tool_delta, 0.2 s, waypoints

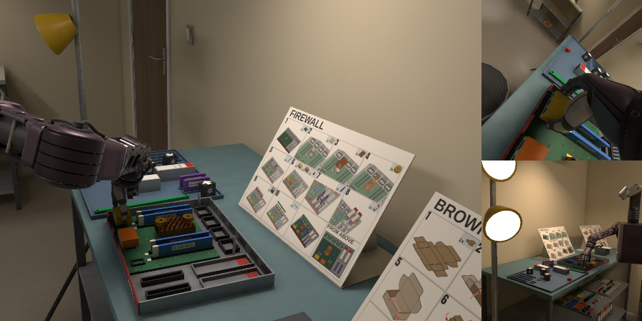R -261 503 994, 0 100 -1, -39 0 92, 51, tips 12 6 105, 20 70 106, 5 70 105, -9 36 47, -18 35 43. Base. Camera 554, 1 34 94, 100 -4 0

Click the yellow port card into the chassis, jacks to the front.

R500499502500500500485t501517499i499492500m500492499r500500500l501499501 B500500500
